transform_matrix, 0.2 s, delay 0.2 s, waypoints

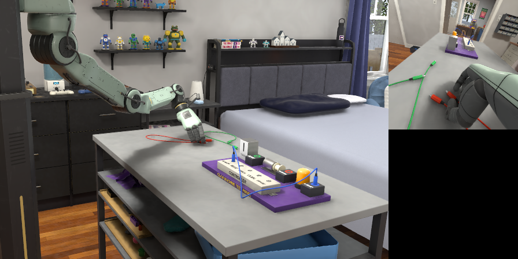R 770 -17 7, 31 -21 -93, -54 -84 0, 12, tips 22 34 129, 23 78 131, 8 52 89, -14 48 79. Base. Camera -614 -1278 536, 70 67 -24, 69 -72 2
matrix: 0.779 -0.543 0.315 0.770 -0.501 -0.840 -0.208 -0.017 0.377 0.005 -0.926 0.007; gripper: 0.012; thumb: 0.022 0.034 0.129; index: 0.023 0.078 0.131; middle: 0.008 0.052 0.089; ring: -0.014 0.048 0.079
base: 0.000 0.000 0.000

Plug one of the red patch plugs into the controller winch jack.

matrix: 0.774 -0.551 0.312 0.770 -0.508 -0.834 -0.213 -0.017 0.378 0.006 -0.926 -0.005; gripper: 0.005; thumb: 0.022 0.039 0.129; index: 0.024 0.072 0.131; ring: -0.014 0.048 0.080
